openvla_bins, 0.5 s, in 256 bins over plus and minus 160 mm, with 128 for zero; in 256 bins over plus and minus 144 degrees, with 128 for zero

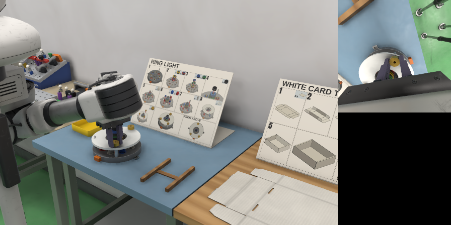R -189 104 1293, 2 92 39, -77 26 -58, 26. Base. Camera 668, -2 -92 -38

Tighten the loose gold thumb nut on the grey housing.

128 128 128 128 109 120 95 128 128 128
